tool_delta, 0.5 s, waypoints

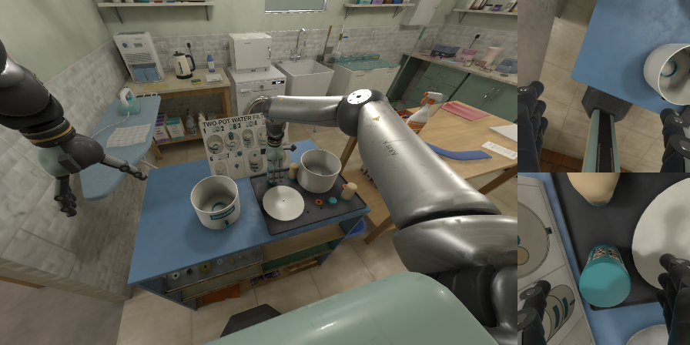R 66 575 577, 1 100 0, 18 0 -98, 125, tips 0 -72 146, 23 70 147, 0 70 147, -23 70 147. L -367 330 261, -1 100 0, 81 1 59, 126, tips 0 76 145, 23 -74 147, 0 -74 147, -23 -74 147. Base. Head -16 46. Camera 1517, 0 72 69, 100 0 0

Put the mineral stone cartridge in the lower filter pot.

R500500500500500500481t500506500i500489499m500487499r500490499 L500500500 B500500500
